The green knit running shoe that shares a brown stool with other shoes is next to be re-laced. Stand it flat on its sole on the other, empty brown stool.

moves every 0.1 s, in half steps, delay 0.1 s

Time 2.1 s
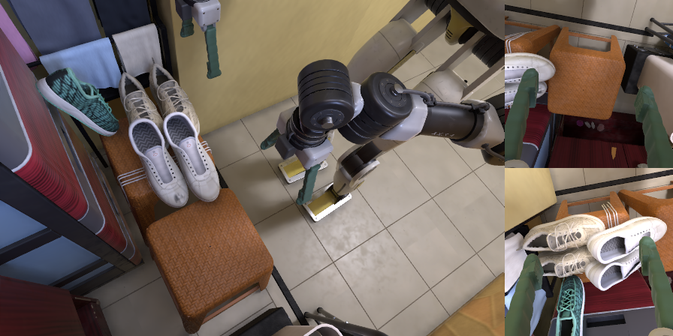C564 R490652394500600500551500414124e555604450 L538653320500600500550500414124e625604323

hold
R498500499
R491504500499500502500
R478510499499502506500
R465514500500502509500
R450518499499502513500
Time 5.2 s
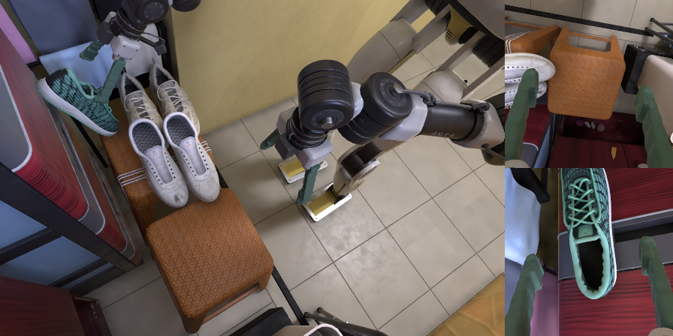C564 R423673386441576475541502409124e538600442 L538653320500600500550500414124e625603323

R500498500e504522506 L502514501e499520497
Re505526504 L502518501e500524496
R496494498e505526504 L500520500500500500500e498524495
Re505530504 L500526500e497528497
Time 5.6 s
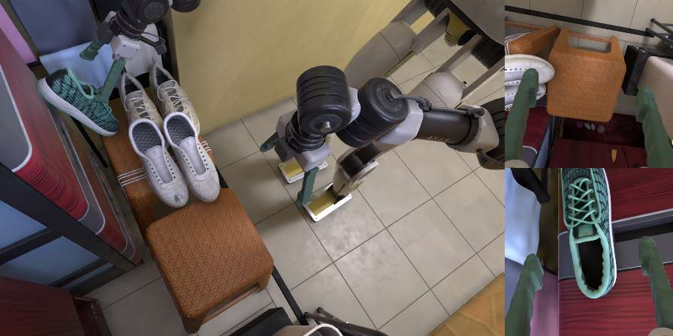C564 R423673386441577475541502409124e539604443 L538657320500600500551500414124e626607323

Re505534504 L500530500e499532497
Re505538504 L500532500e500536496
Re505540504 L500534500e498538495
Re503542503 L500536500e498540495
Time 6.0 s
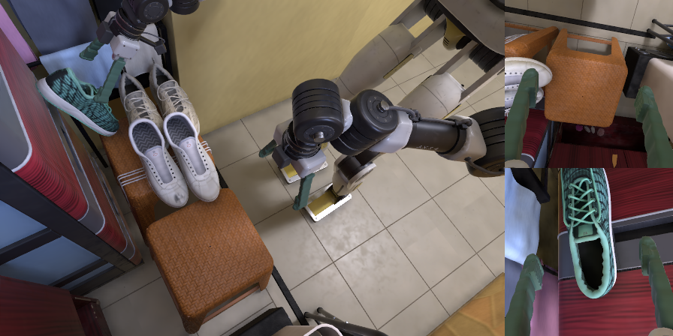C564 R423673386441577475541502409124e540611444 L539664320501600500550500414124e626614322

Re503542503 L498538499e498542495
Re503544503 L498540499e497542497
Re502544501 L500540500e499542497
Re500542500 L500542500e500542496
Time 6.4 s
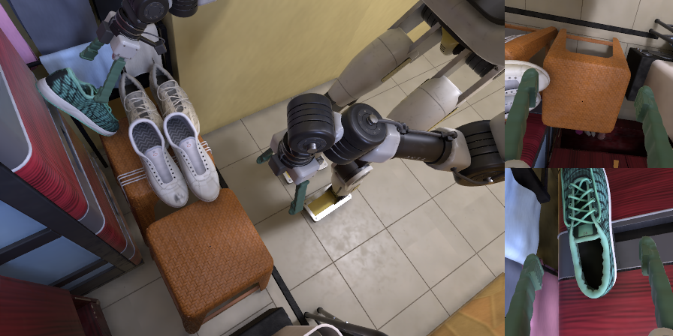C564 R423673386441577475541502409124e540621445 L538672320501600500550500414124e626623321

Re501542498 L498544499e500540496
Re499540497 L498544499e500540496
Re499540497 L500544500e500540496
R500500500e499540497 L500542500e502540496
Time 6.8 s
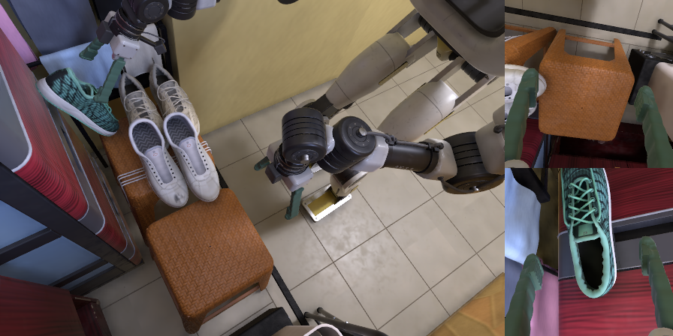C564 R423673386441576475541502409124e540630444 L538682320500600500551500414124e626632320

R500500500e498540495 L500542500e502540496
Re496540494 L500540500e500540496
Re497540492 L500540500e500540496
R500502500e496540489 L498536499e500540496
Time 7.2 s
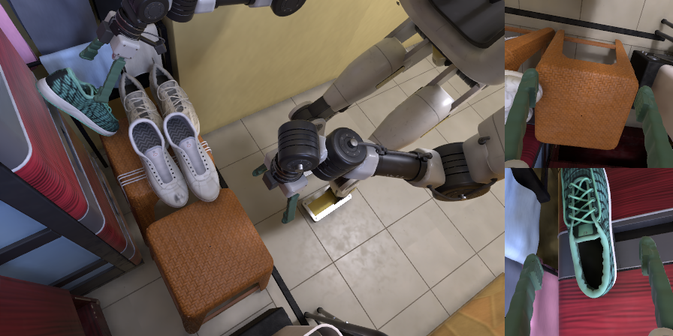C564 R423673386441576475541502409124e539641443 L538692320500600500550500414124e626643319

Re496538489 L498534499e498538495
Re495532491 L500530500e500532496
Re495526491 L500528500e501528498
R499502502e497522492 L500524500e501524498
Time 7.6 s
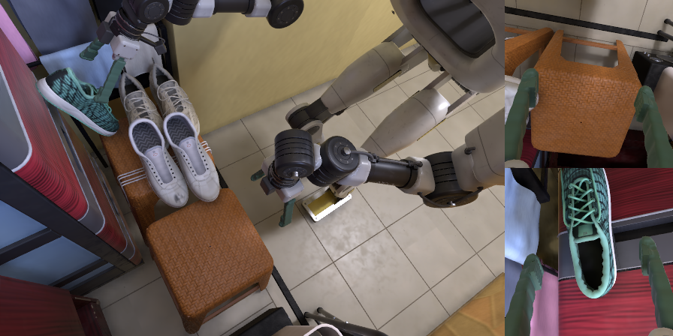C564 R423673386441576475541502409124e539646441 L538698320500600500550500414124e625648318

Re499520493 L500520500e499520497
L498516499e499516497
L498512499e501512498
R500502500 L500508500e501506498
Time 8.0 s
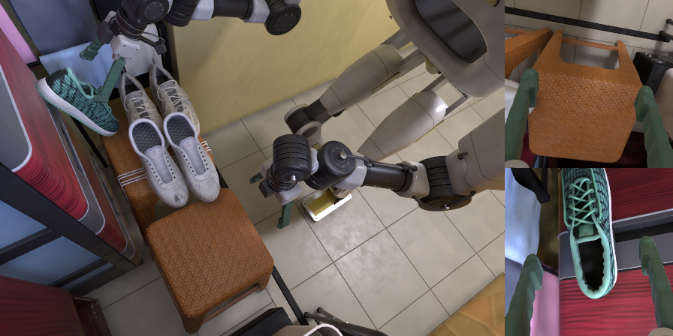C564 R423673386441576475541502409124e538651439 L538702320500600500551500414124e625653317

hold
hold
R489516495498496499500
R476530489498494499500
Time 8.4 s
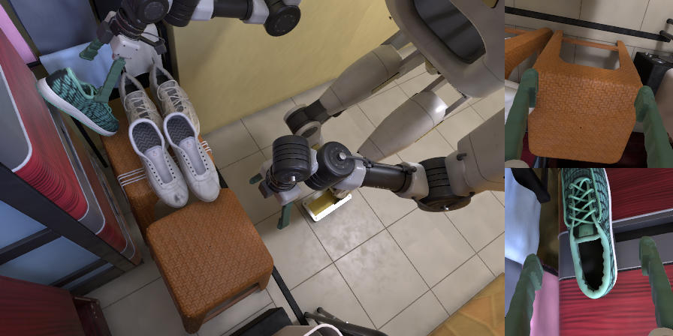C564 R423673386441576475541502409124e538652439 L538703320500600500551500414124e625654317

R464548482500490500500e477494487
R455556478499488502500
R458556481499490502500 L500500500
R466544483500492500500
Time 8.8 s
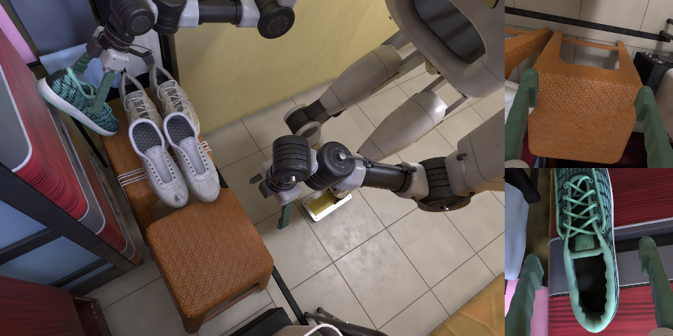C564 R413685382443576469548501413124e532650435 L538703320500600500550500414124e625654317

R477532487500494500500
R484522493500496500500
R493512497
hold
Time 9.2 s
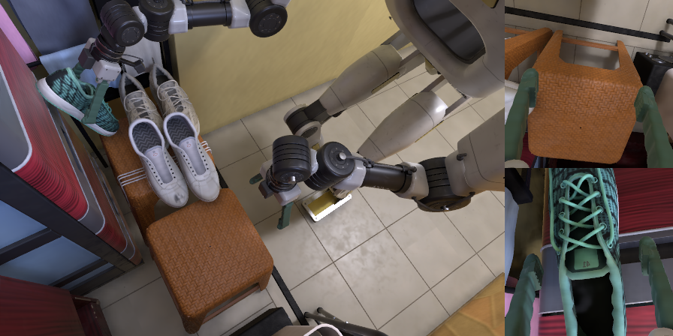C564 R410690380444576468551501414124e528649434 L538703320500600500550500414124e625654317

R500502500
hold
R500500500500500500460
R500500500500500500460
R500500500500500500460
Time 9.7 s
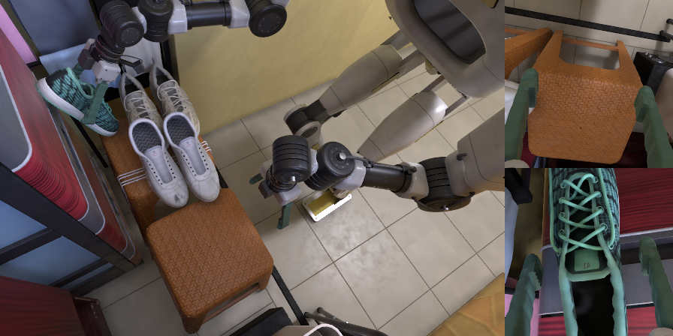C564 R410690380444576467551501414124e528648434 L538703320500600500550500414124e625654317

R500500500500500500460
R500500500500500500460
R500500500500500500460
R500500500500500500460
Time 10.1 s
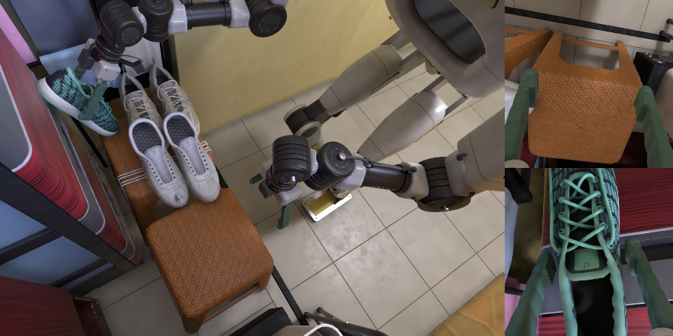C564 R410690380444576467551501414084e528648434 L538703320500600500550500414124e625654317

R500500500500500500460
R500500500500500500490
R500500500500500500490
R500500500500500500490
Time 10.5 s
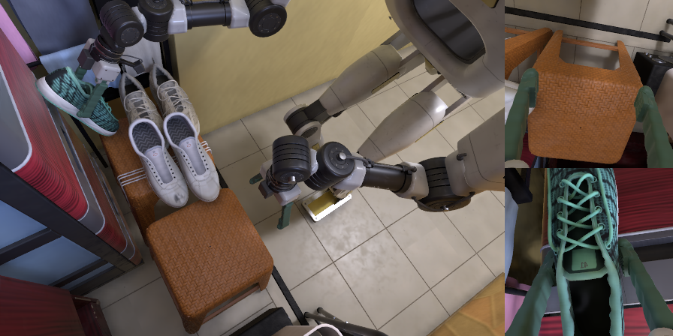C564 R409690380444576467551501414071e528648434 L538703320500600500550500414124e625654317

hold
hold
hold
hold
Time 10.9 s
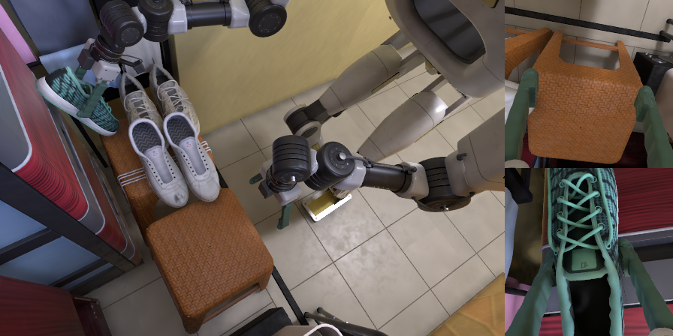C564 R409690380444576467551501414071e528648434 L538703320500600500550500414124e625654317

hold
hold
hold
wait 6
R504486502 L511506496
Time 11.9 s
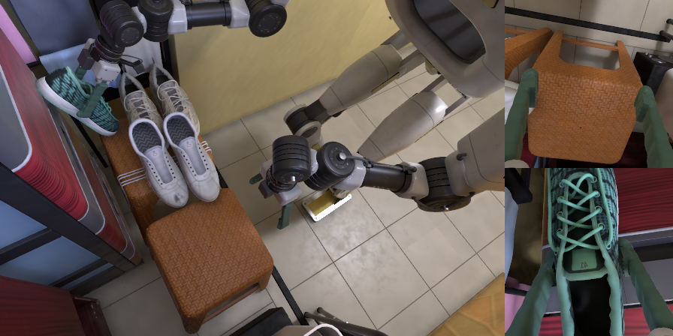C564 R409690380444576467551501414071e528648434 L538703320500600500550500414124e625654317

R508466501 L525514489
R514438502 L541522483
R519414502499500502500 L552528482
R525388498503496508500 L555532481
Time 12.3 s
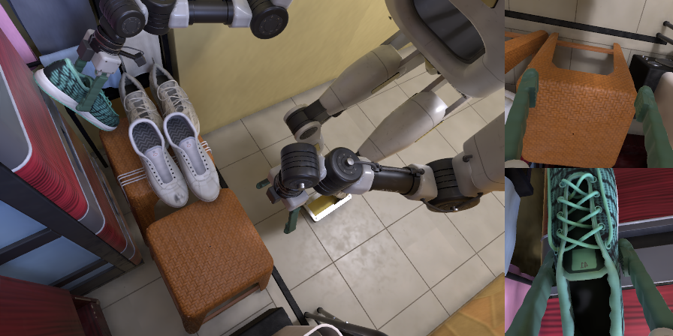C564 R412681380444576467551501414071e529649433 L544706317500600500550500414124e631654317

R532372488507486514500 L556532479
R543378469522468523500 L556530479
R553398445536450532500 L556530479
R561420433543440537500 L556530479
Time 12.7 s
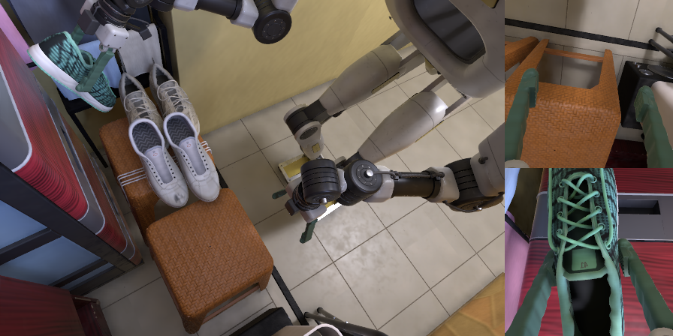C564 R420656375439572466564518425071e531649428 L556713313500600500550500414124e643653318

R563438430541436536500 L556532479
R568458428537436534500 L556532479
R575476426535436534500 L554530478
R581496427532436532500 L554530478
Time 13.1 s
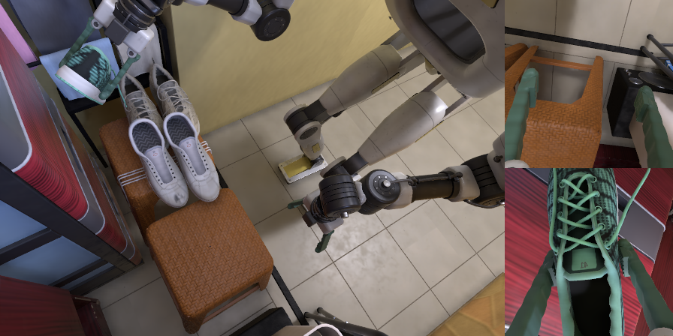C564 R434644360438567459578554470071e529649431 L568720308500600500550500414124e655651321

R585512429528436530500 L553530480
R591526429527436528500 L548526482
R595534431530436527500 L540520485
R596544429533436524500 L529516489
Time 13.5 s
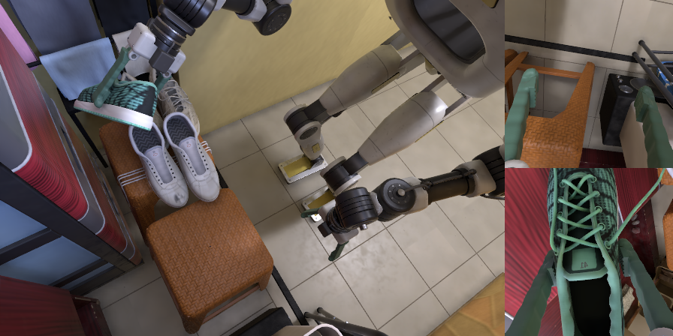C564 R453647345446564446566572519071e530649437 L579726304500600500550500414124e664648326

R591556429538436524500 L519510493
R585580429539436520500 L511506496
R579604433542436515500
R569616435544438514500 L500500500
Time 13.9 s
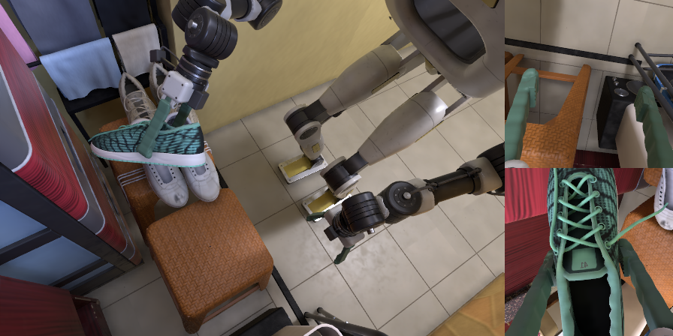C564 R472661330461573444534568564071e524647439 L583728303500600500550500414124e667647328

R560616435544440514500
R550612433543440517500
R545608430541440521500e451458423
R538600430538442528500e472464417
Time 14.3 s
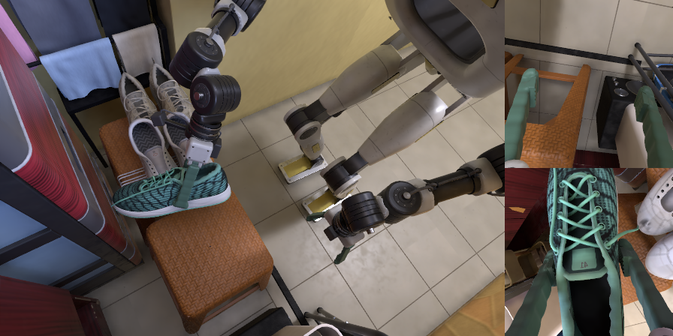C564 R484686316474586456492544589071e512641428 L583728303500600500550500414124e667647327

R535590428533444533500e492470415
R531574431527448537500e494464416
R524556436523454537500
R516538450516466532500
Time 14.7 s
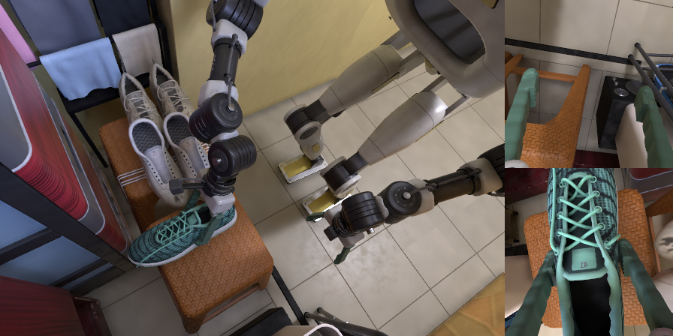C564 R491704300469589466449514585071e508633409 L583728303500600500550500414124e667647327

R509524465510476522500
R504512482504486511500
hold
hold
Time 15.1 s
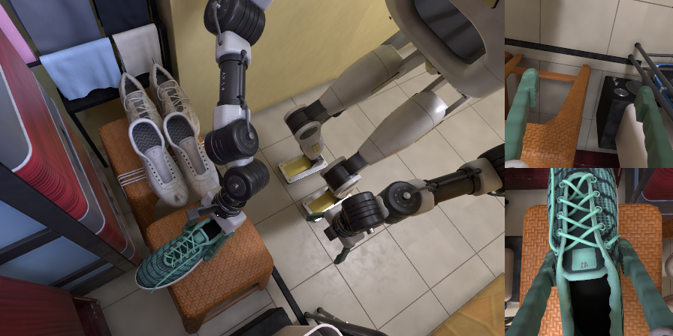C564 R493709294462587467435501576071e508626398 L583728303500600500550500414124e667647328

hold
hold
R500498500
hold
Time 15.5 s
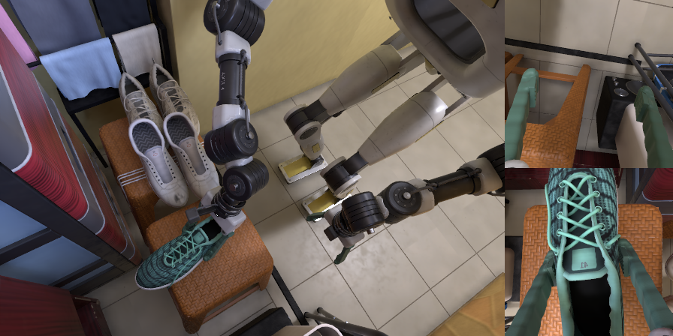C564 R493709294462587467435501576071e508626398 L583728303500600500550500414124e667647328

hold
hold
hold
hold
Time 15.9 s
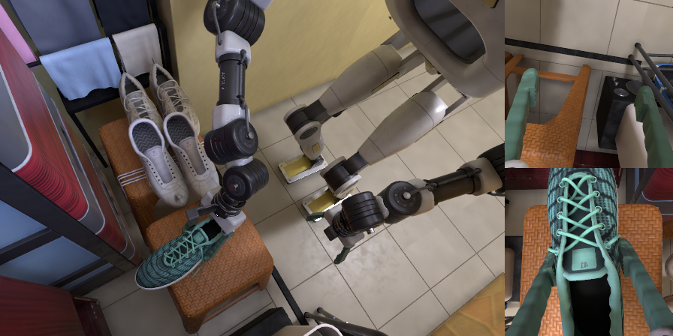C564 R493709294462587467435501576071e508626398 L583728303500600500550500414124e667647328

hold
hold
hold
hold
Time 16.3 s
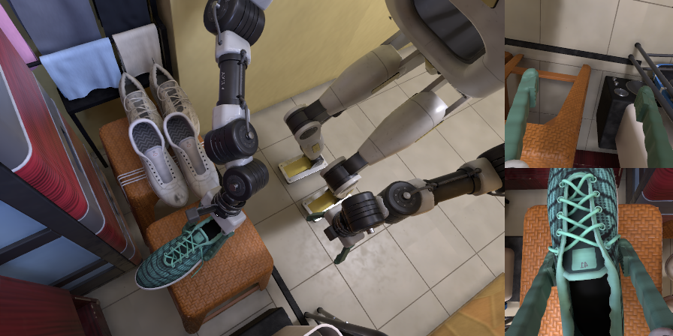C564 R493709294462587467435501576071e508626398 L583728303500600500550500414124e667647328

hold
R514516508
R527536519
R540548529
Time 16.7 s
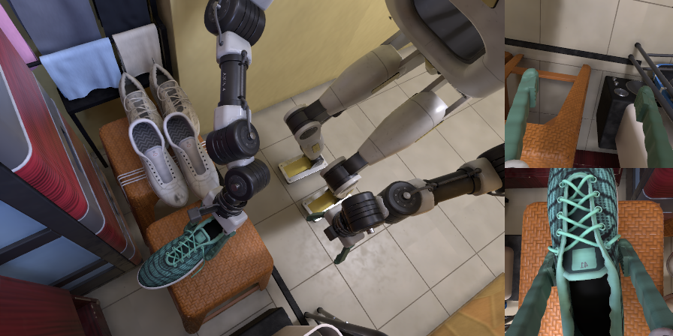C564 R495712295463587467435501576071e508627398 L583728303500600500550500414124e667647328

R545548531
R544542529
R534530522
R520516514
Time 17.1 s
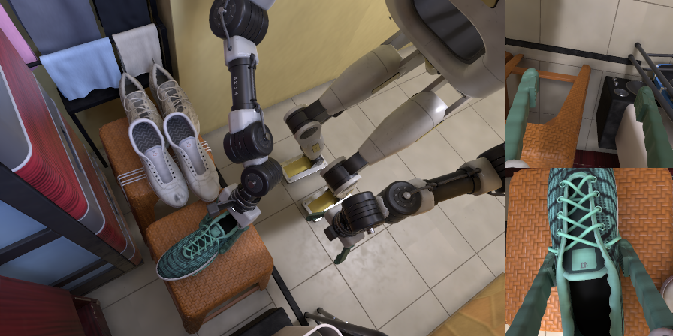C564 R504721301462586467435501576071e511631402 L583728303500600500550500414124e667647328

hold
hold
hold
hold
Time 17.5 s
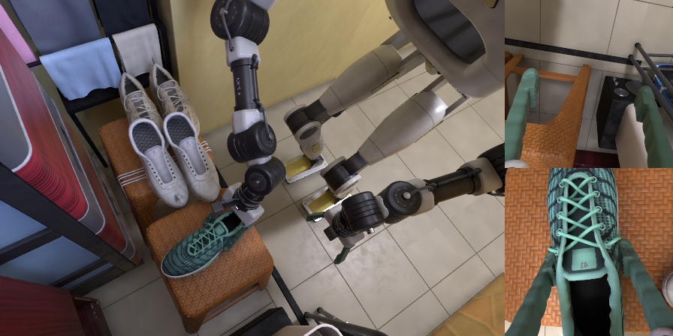C564 R505723302462587467435501576071e512631403 L583728303500600500550500414124e667647328

hold
R500500500
R500504500
R500508500
R500510500
R500510500
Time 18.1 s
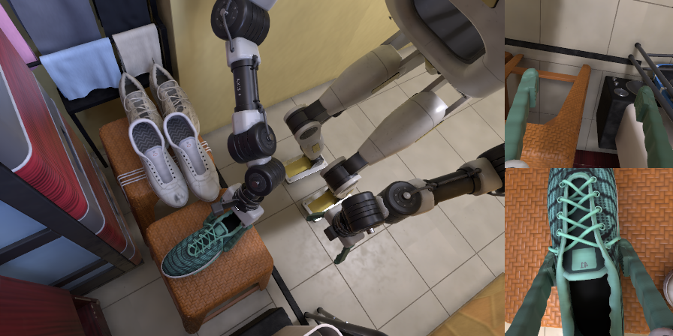C564 R505724302462587467435501576071e512631402 L583728303500600500550500414124e667647328

R499512502502500501500
R500498500502500501500
hold
hold
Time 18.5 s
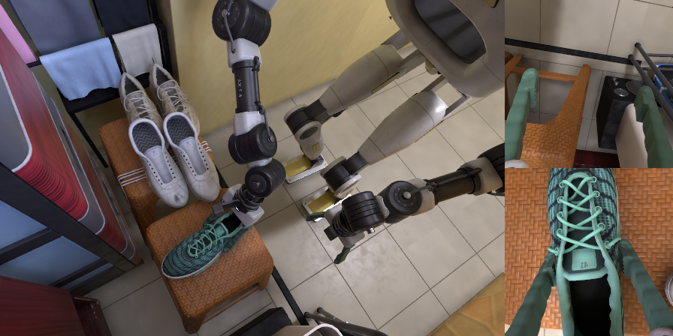C564 R506724302462586467435501576071e512631402 L583728303500600500550500414124e667647328

hold
hold
hold
R501500503500500500540
R501500503500500500540
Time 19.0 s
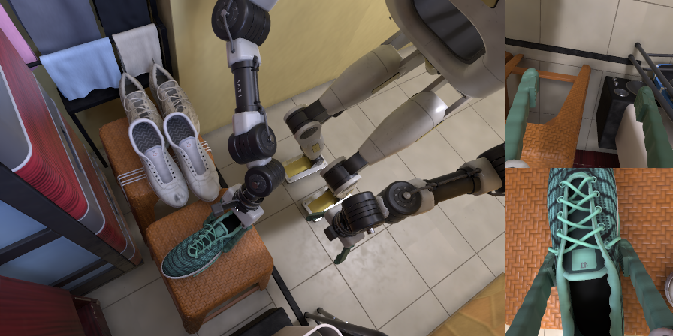C564 R505724302462587467435501576071e512631402 L583728303500600500550500414124e667647328

R500500500500500500540
R500500500500500500540
R500500500500500500540
R500500500500500500530
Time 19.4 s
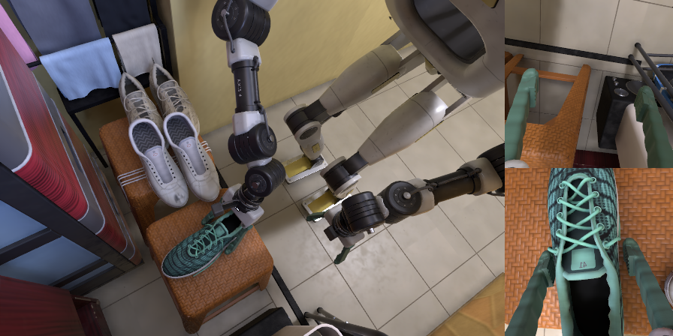C564 R505724302462587467435501576093e512631402 L583728303500600500550500414124e667647328

R500500500
hold
hold
hold
R503494503
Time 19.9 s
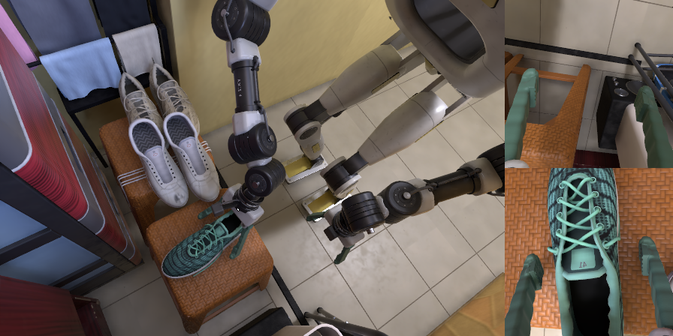C564 R505724302462587467435501576123e512631402 L583728303500600500550500414124e667647328

R509480509
R518460515499500502500
R527432523498500504500
R532412530494500508500
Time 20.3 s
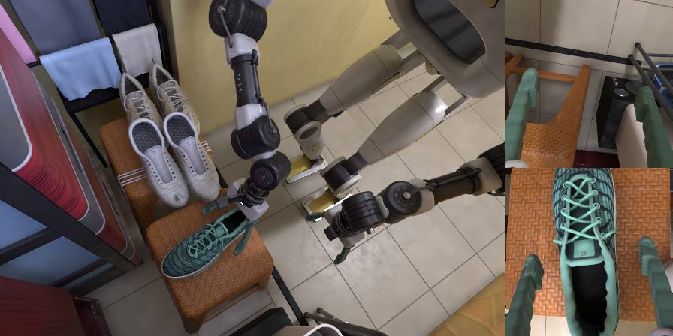C564 R509715305461586466435501576123e509632407 L583728303500600500550500414124e667647328

R532402530490500513500
R531406527486502516500
R525420522489502515500
R520438518492500512500
